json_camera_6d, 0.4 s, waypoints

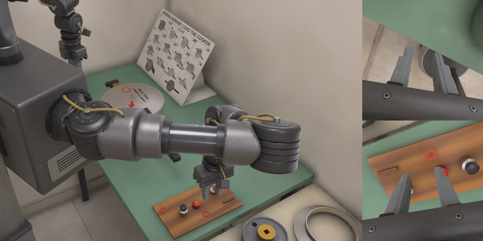R 92 222 1172, -2 78 63, -89 27 -37, 34. L -403 -186 1483, -4 78 62, 74 44 -51, 28. Base. Camera 988, 3 -78 -62
{"right": {"position": [0.092, 0.222, 1.172], "rotation": [0.455, 0.565, -0.688, -0.890, 0.271, -0.366], "gripper": 0.034}, "left": {"position": [-0.403, -0.186, 1.483], "rotation": [0.674, -0.439, 0.594, 0.737, 0.443, -0.510], "gripper": 0.028}, "base": [0.000, 0.000, 0.000]}

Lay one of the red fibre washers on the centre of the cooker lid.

{"right": {"position": [0.081, 0.254, 1.178], "rotation": [0.448, 0.564, -0.693, -0.893, 0.253, -0.372], "gripper": 0.034}, "left": {"position": [-0.404, -0.186, 1.484], "rotation": [0.674, -0.438, 0.594, 0.737, 0.443, -0.510], "gripper": 0.028}, "base": [0.000, 0.000, 0.000]}
